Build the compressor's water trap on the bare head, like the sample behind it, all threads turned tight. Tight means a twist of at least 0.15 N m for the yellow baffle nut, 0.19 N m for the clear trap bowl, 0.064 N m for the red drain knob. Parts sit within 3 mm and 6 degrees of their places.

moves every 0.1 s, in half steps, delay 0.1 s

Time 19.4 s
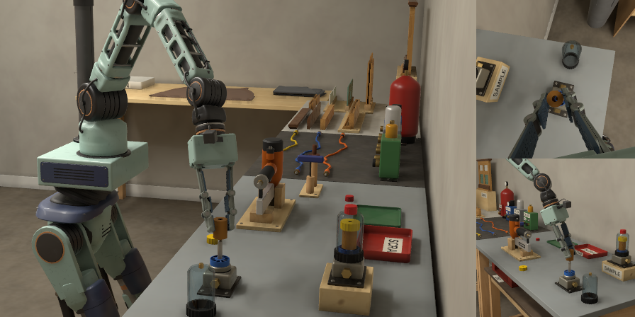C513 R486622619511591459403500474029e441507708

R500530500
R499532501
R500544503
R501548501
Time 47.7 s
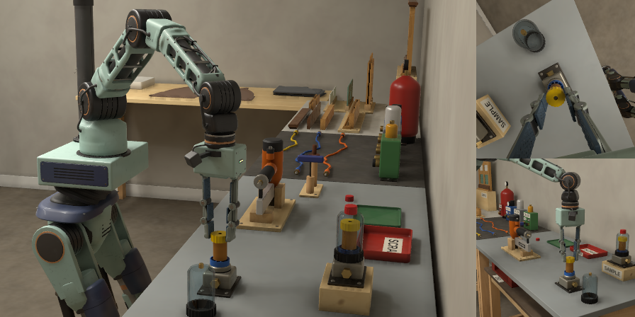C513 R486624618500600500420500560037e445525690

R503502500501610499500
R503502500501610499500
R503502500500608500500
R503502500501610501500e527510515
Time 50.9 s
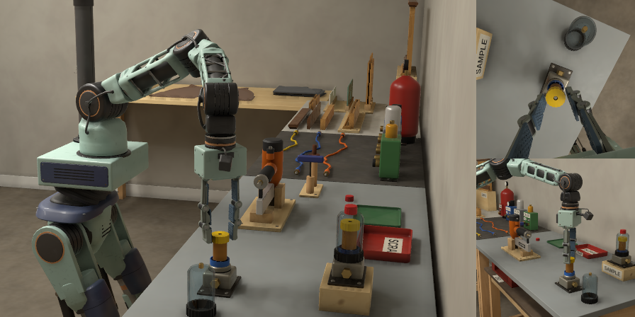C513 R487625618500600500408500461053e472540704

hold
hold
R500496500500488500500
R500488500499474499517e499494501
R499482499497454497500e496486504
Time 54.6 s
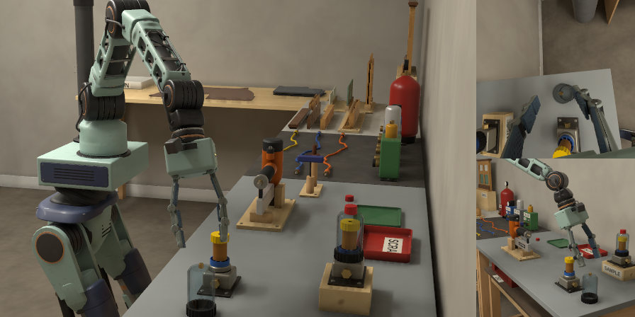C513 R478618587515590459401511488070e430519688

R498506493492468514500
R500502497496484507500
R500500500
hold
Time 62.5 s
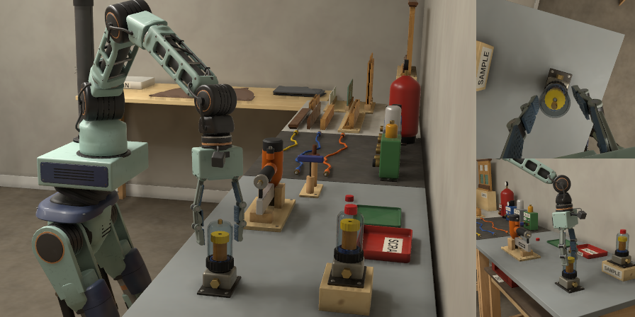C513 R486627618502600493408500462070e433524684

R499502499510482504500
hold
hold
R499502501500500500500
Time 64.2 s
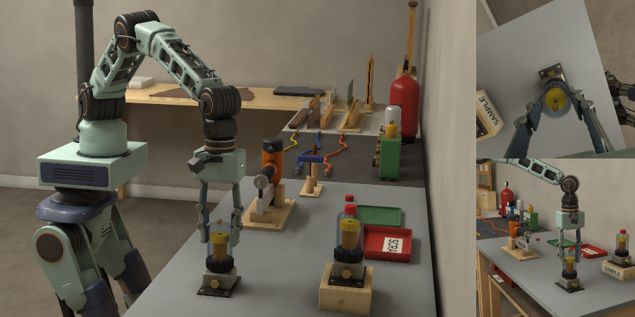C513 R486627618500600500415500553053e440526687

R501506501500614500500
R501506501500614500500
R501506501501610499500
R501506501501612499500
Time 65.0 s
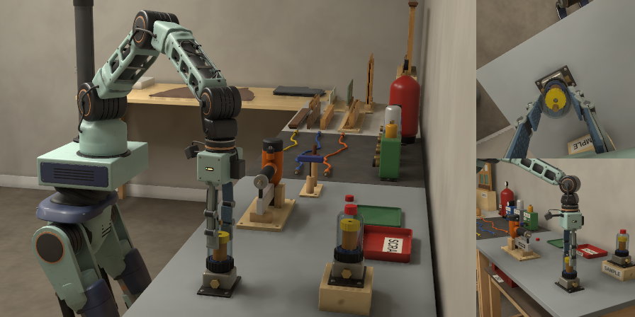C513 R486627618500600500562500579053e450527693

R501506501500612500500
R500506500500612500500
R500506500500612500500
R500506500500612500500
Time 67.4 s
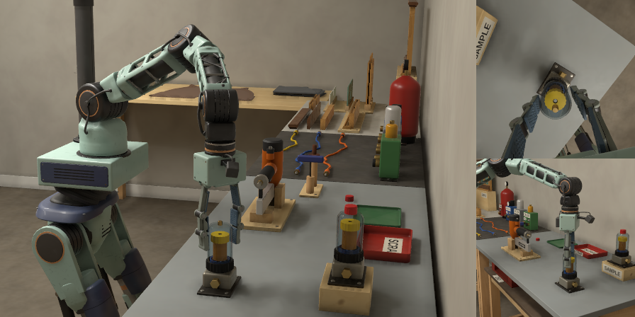C513 R486628618500600500427500432070e467536702

R500498500500392500500
R503500500500392500500
R500500500500392500500
R500498500500392500500
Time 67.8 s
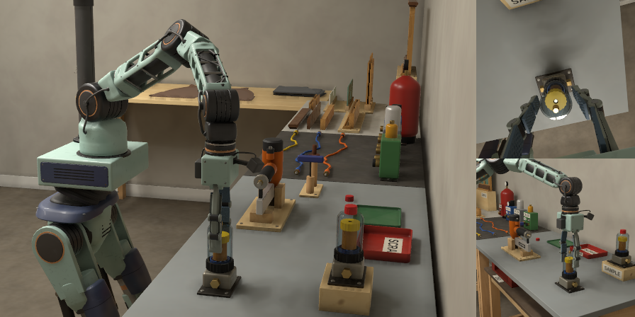C513 R487628618499600500500500400070e463533699

R500500500500392500500
R500500500499392499500
R500500500500392500500
R500498500500392500500
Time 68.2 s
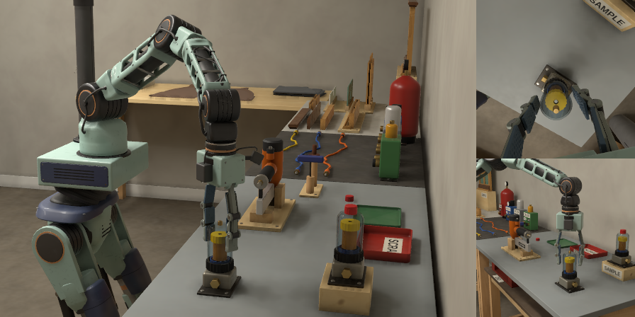C513 R487628618500600500573500432070e458530697

R500500500500392500500e484494490
R500500500500390500500
R501500501500392500500
R499498499500394500500
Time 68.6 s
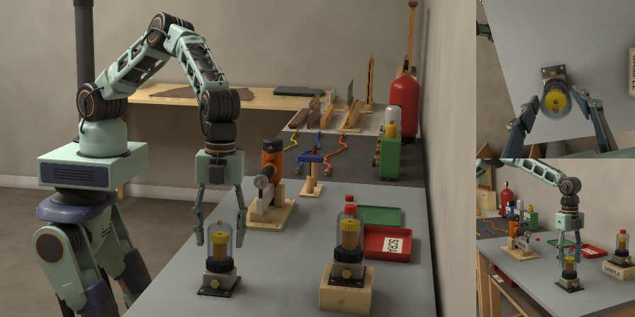C513 R487628619500600500600500507070e454528695

R500500500500390500500
R500500500500392500500
R500500500500392500500
R499500499500390500500
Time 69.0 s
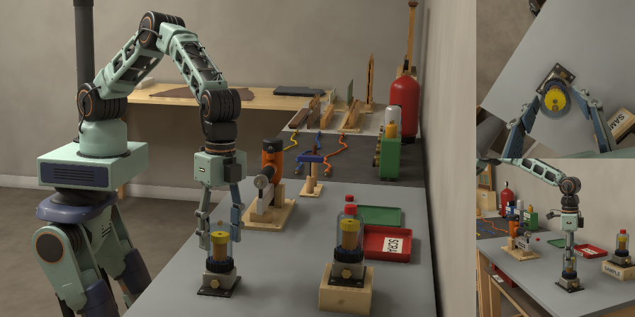C513 R487628619500600500563500578070e449527692

R500500500500392500500
R501500499500392500500
R500498500499390499500
R500500500499390499500
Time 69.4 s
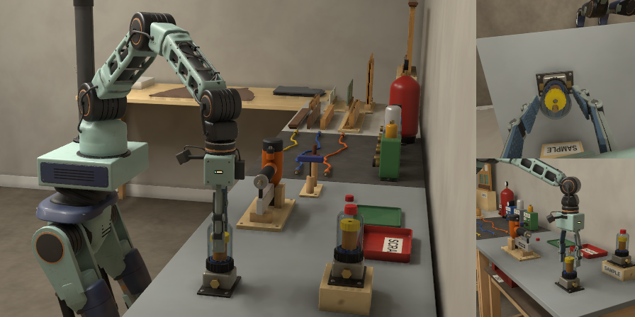C513 R487628618500600500496500600070e446527689

R500500500499392501500
R500502500499392501500
R500500500500392500500
R500498500500392500500
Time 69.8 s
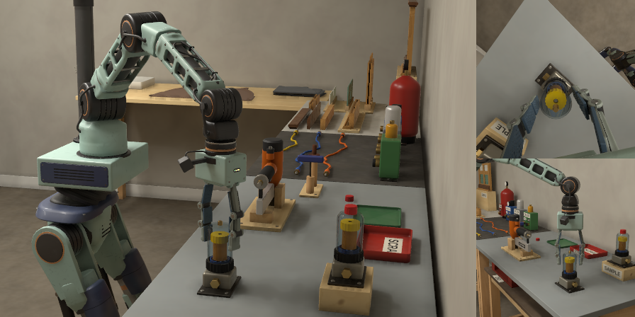C513 R487628618500600500423500564070e441526687

R500500500500390500500
R500500500500392500500
R500500500500400500500
R500500500500436500500
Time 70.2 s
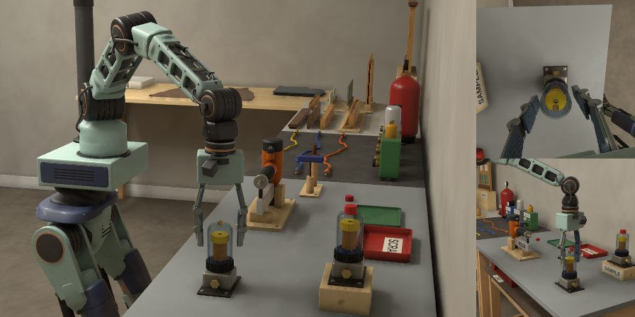C513 R487628618500600500402500478070e435528683

R500500500500478500500
hold
hold
R500502500500502500477
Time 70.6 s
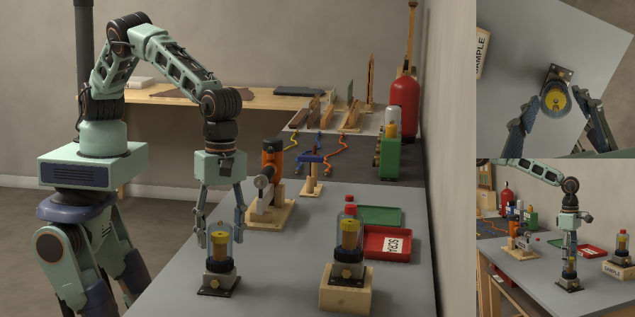C513 R487628618500600500408500460070e435528682

hold
R499500501
hold
hold
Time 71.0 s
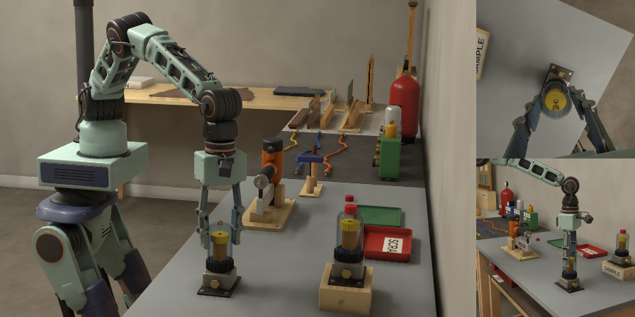C513 R487628618500600500408500461053e434528682

hold
R500500500500500500493
hold
R500500500500508500500
R500500500500546500500
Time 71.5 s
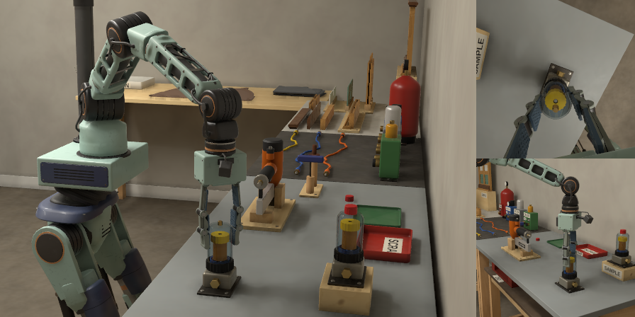C513 R487628618500600500408500461053e435528682

R500500500500588500500
R500500500500606500500
R500500500500608500500
R500500500500608500500
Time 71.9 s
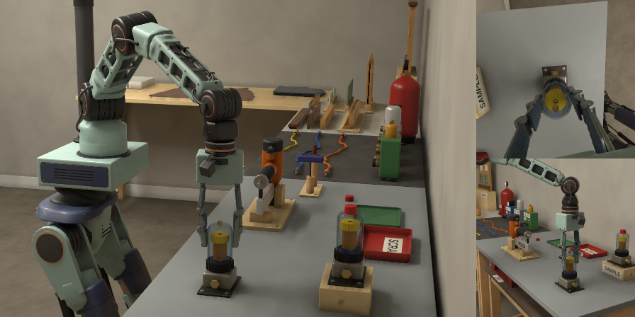C513 R487628618500600500403500524053e439527685

R500500500500608500500
R500500500500610500500
R500500500500608500500
R500500500500610500500
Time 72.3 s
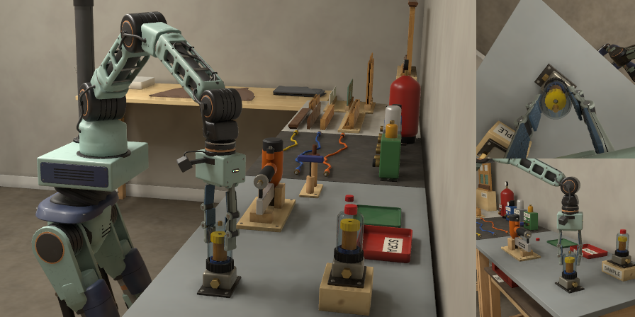C513 R486628618500600500452500588053e443526688

R500500500500610500500
R500500500500608500500
R500502500500606500500e529502516
R500502500500608500500
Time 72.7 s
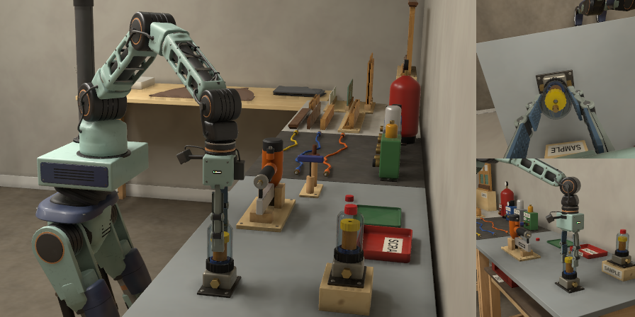C513 R486629618500600500532500595053e449527691

R500502500500608500500
R500502500501610499500
R500502500501608499500
R500502500501608499500
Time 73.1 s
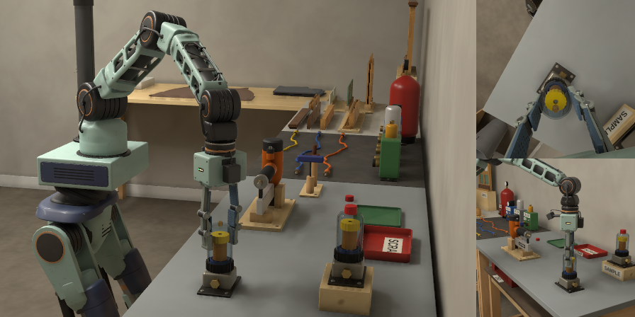C513 R486629618500600500591500542053e454528694

R500502500501610499500
R500502500501610499500
R500502500500610500500
R500502500500608500500
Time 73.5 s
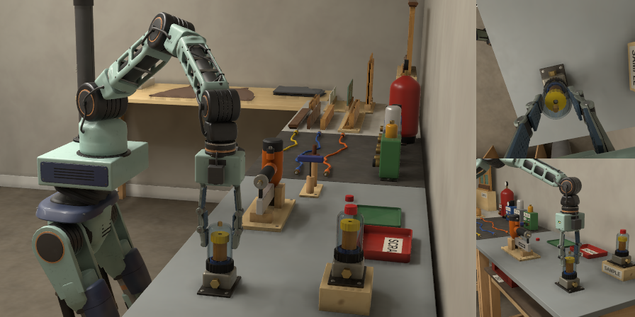C513 R487629618500600500592500461053e458530697

R500502500500608500500
R500502500500608500500
R499502501500610500500
R499502501500610500500
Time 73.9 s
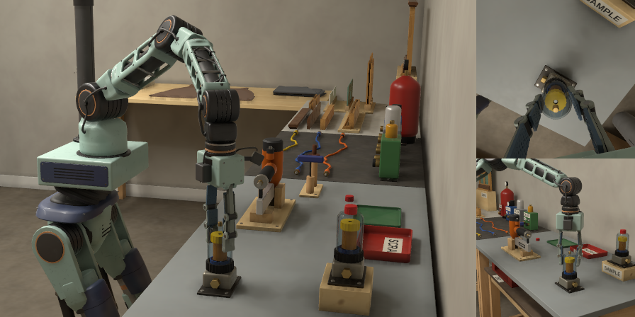C513 R487629618500600500534500406053e462532699

R499502501500608500500
R499504501500608500500
R499504501501608501500e523522511
R499504501501610501500
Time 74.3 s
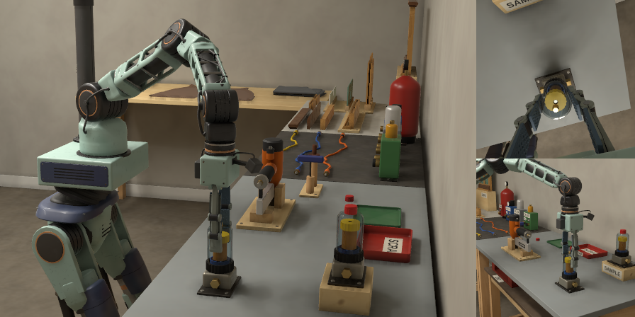C513 R487629618500600500455500411053e466535701

R500504500500604500500
R500502500500566500500
R499502501500528500500
R500502500
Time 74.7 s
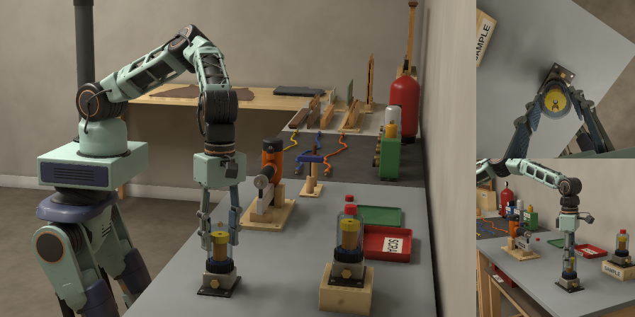C513 R487629618500600500413500450054e469537703

R500502500501502501492
hold
hold
R500502500500502500517
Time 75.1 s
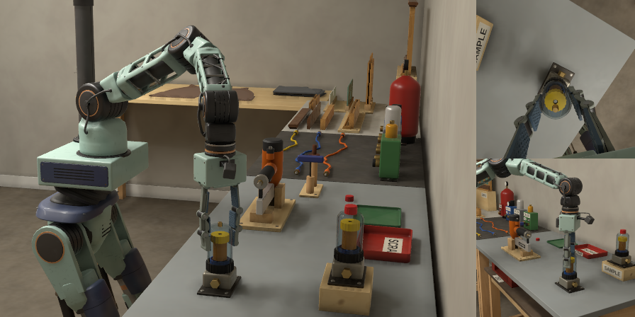C513 R487629618500600500413500451053e469538702

hold
hold
hold
hold
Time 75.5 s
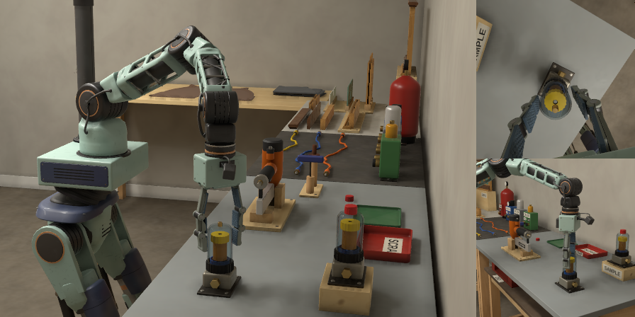C513 R486629618500600500412500452070e469538702

hold
R500490500500490500500
R500480500500476500500
R500464500499460499500
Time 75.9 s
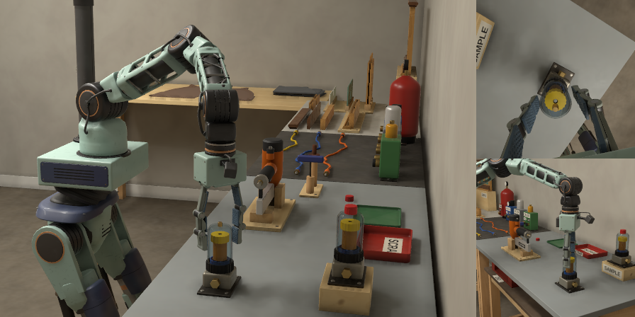C513 R487627618500600500417500445070e468537702

R503450503499446499470
R509438517499440499500
R518438534499444499500
R534448557497458497500
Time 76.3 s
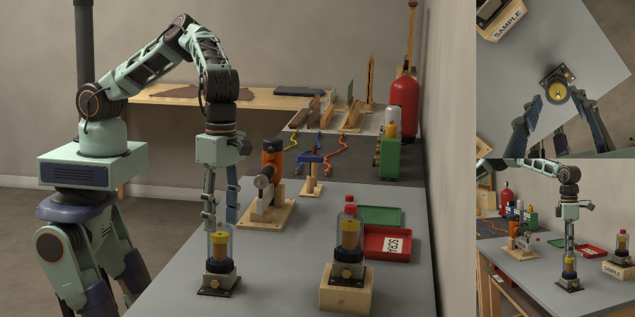C513 R488615622501600499446500416047e465528706

R546462574496470496500
R552476585497478494500e506456578
R552486591497484494500e503460578
R555492596497486494500
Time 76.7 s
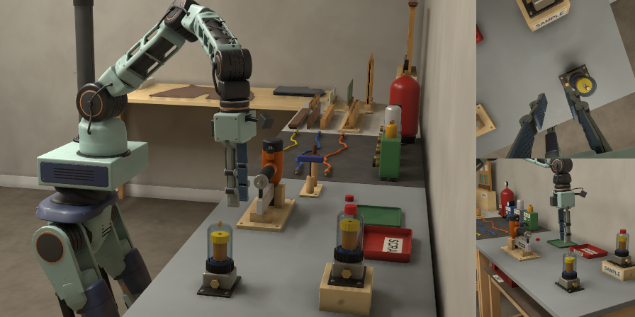C513 R499609640506600496463499407040e465517723

R555496596497486494500
R555498593497484494500
R555500593498484493500
R556502595498484493500
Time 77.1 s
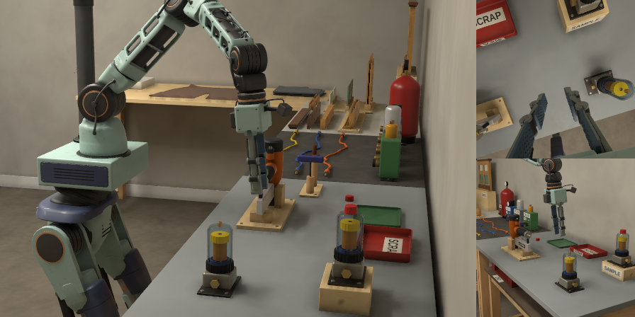C513 R511608660511599494474497403040e463510737

R556504595498484493500
R556504598498484493500
R553504595501486493500
R556506595501486493500
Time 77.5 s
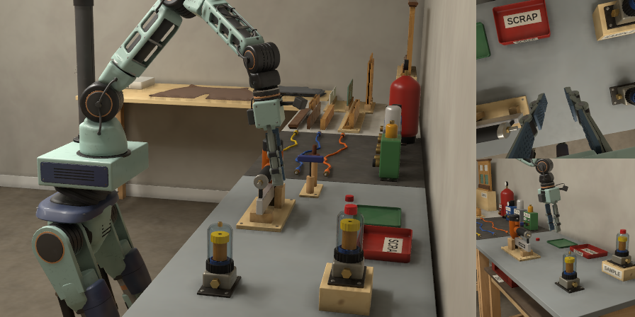C513 R523609681517598495485497401040e460506748

R556508595500484492500
R556510595500484492500
R555510596501484493500
R555512593501484493500
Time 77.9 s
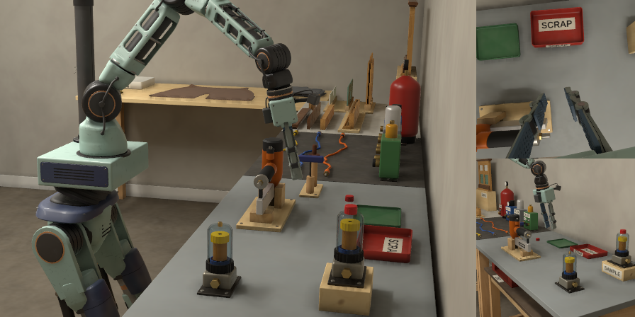C513 R536611702523597497497497400040e459505755

R556514595500484492500
R555514596500484492500
R555516596503484491500
R556518595503484491500
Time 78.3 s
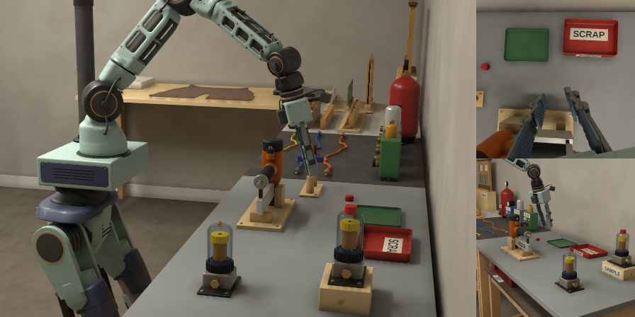C513 R548615723529596500509497400040e460507762

R555518593503484491500
R555518593503484491500
R553522595503484491500e521524531
R555526593503484491500
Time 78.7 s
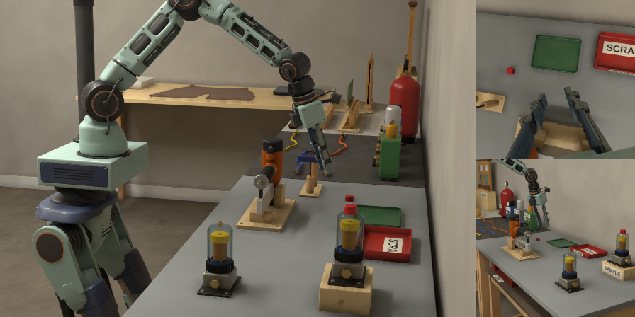C513 R560619743534594505521498402040e464512768

R555528593504484493500
R552530588504486493500
R552534588503484491500
R549542588504484490500
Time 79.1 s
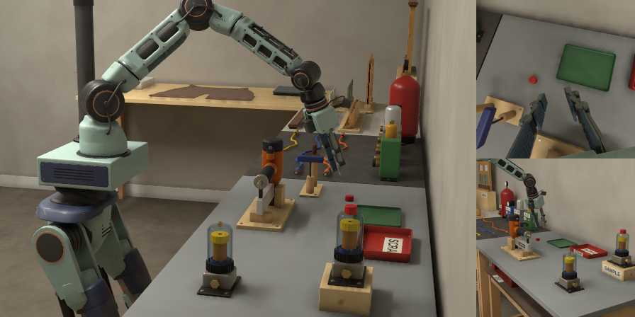C513 R572626763537592511532499405040e470519773

R546550580505484491500
R538554564506486494500
R529552547504488493500
R518542531503492494500
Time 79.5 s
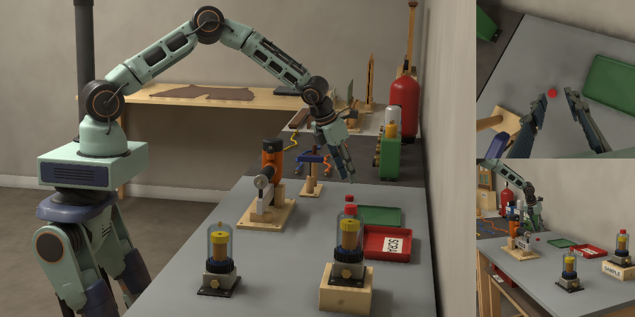C513 R580638778540590518542500409040e477529775

R509528514503496497500
R504512504
R503502500
hold
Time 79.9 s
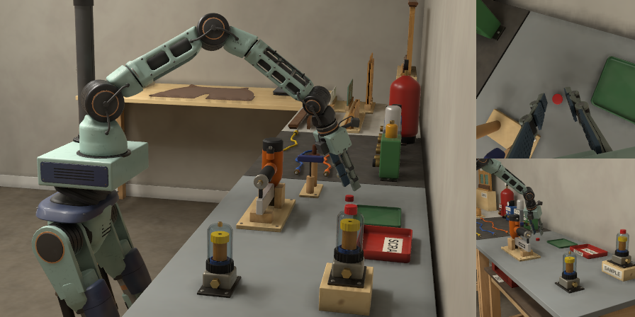C513 R581641780540589520544500410040e479532774

hold
R499506499
R497512500500498500500
R500522500
R501530499
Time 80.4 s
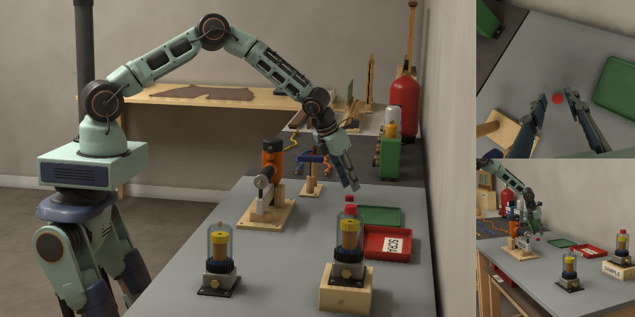C513 R581643780540589520545500410040e480533773

R500532500
R500526500
R500516500
R500508500
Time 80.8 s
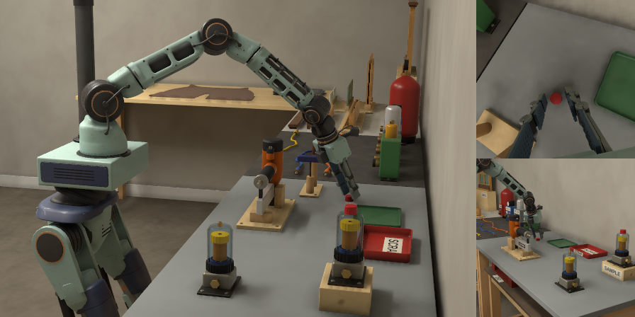C513 R581649780540589520545500410040e481536773

R500502500
hold
hold
R500500500500500500480
R499500501
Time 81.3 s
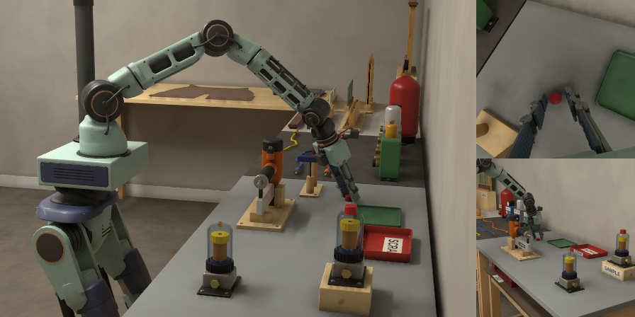C513 R581650780540589520545500410040e482536773

hold
hold
hold
R500498500
R500490500500500500495
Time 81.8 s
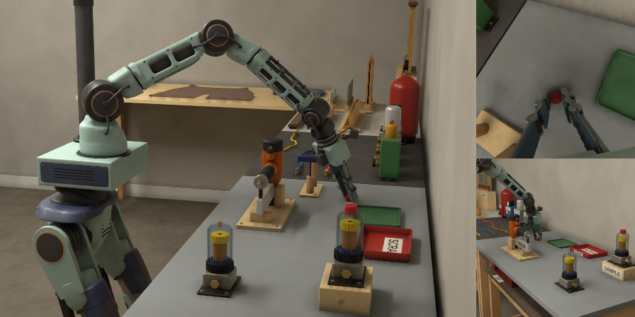C513 R581650780540589520545500410024e481536773

R500480497500502500500
R494462489500504500500
R487444482500504500500
R478428465500506500500
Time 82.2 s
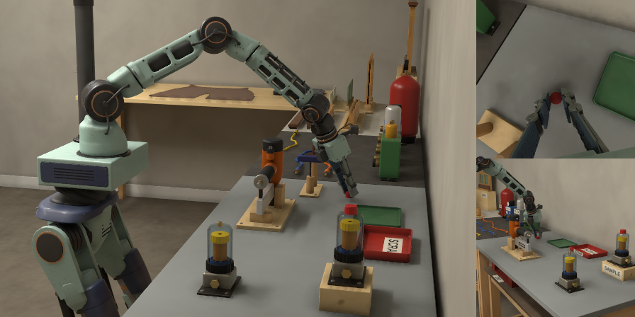C513 R580644778541589520543500410024e478530773

R470426450500508500500
R463432434500510500500
R456440422499510501500
R451448415499510501500
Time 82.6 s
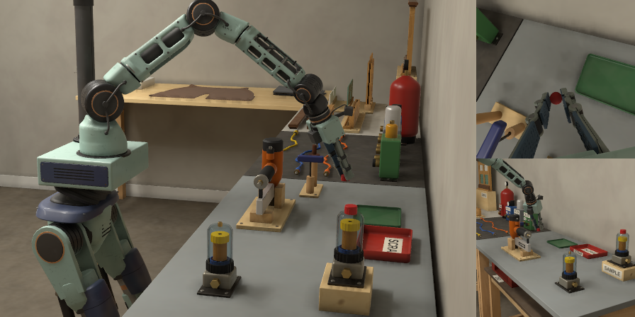C513 R573628767543589517537500407024e469517768

R448456412500510503500
R447464408500512503500
R447468408499510501500
R447472408500510500500
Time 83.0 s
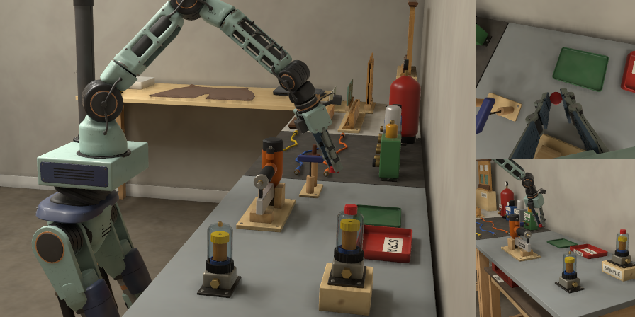C513 R562619747544589513529500404024e460507760

R444474405500510500500
R445476407499510501500
R445478407499510501500
R445482407500510503500
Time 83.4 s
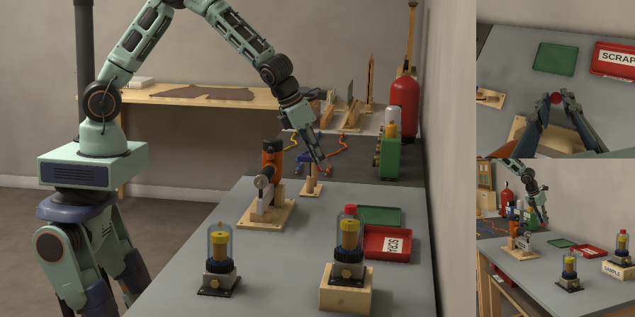C513 R550613727545589510522500402024e452501753

R445484407501510501500
R445486404500510500500
R445486407499510501500
R444488405499512501500
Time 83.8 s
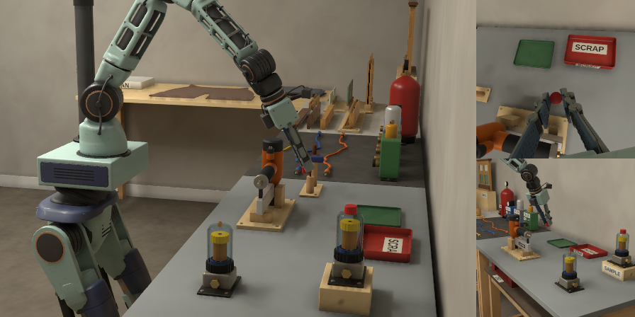C513 R537609706545589507514500401024e447498746

R444488405500512500500
R444490405500510500500e492500476
R445492404499510501500
R448494406499510501500
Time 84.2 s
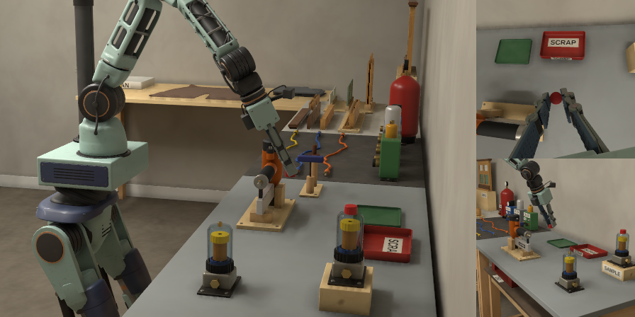C513 R525607685546589503506500400024e445498740

R445494404499512501500
R441496402500512500500
R441498402500510500500
R444498402500510500500
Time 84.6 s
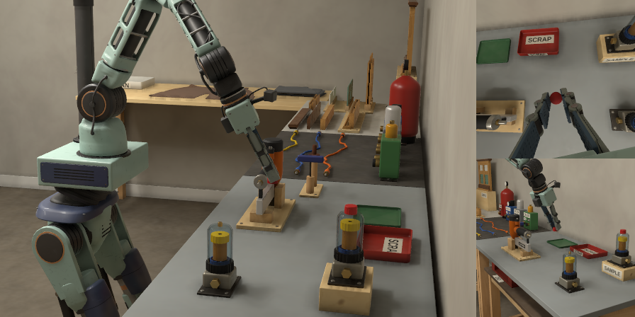C513 R514606667545589500499500400024e445499734

R445500404499512499500
R445502407497512500500
R442504404499510501500
R445506404500510500500
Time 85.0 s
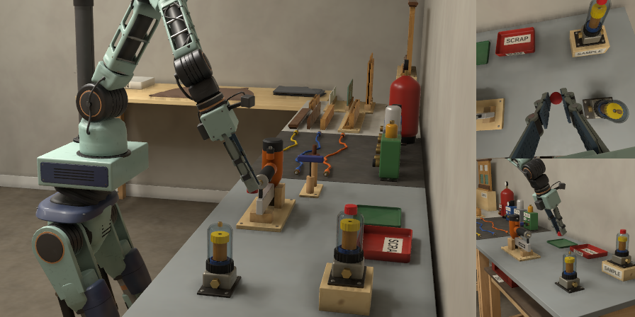C513 R500606644545589495490500400024e446504721

R444510405500512500500
R450514416499510499500
R459518430499508499500
R472518448497506500500
